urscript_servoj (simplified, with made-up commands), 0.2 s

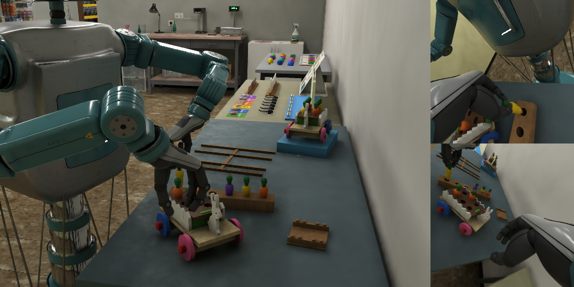R joints 65 43 -49 86 86 -76 -31, 540 -210 1042, 0 1 -100, 45 90 1, 30, tips 15 25 124, 24 69 125, 6 69 125. L joints 73 52 -83 120 102 -63 -55, 317 127 971, 0 0 -100, 42 91 0, 4, tips 15 -32 124, 16 -59 125, 7 -44 64. Torso joints 364. Base. Camera 930 -806 1403, -45 84 -32, 88 47 0
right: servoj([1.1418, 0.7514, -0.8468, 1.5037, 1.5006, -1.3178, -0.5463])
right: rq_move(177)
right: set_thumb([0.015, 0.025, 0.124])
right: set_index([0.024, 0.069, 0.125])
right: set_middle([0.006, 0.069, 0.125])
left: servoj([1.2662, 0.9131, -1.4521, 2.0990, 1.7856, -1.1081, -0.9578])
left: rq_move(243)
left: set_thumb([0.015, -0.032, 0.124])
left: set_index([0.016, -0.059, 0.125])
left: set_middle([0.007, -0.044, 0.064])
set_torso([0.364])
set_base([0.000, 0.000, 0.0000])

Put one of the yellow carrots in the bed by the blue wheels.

right: servoj([1.1450, 0.7520, -0.8457, 1.5051, 1.5017, -1.3207, -0.5443])
right: rq_move(176)
right: set_thumb([0.016, 0.024, 0.125])
left: servoj([1.3872, 0.9088, -1.4246, 2.1320, 1.8516, -1.1301, -0.8237])
left: rq_move(255)
left: set_thumb([0.016, -0.043, 0.121])
left: set_index([0.017, -0.049, 0.122])
left: set_middle([0.007, -0.045, 0.062])
set_torso([0.362])
set_base([0.000, 0.000, -0.0001])
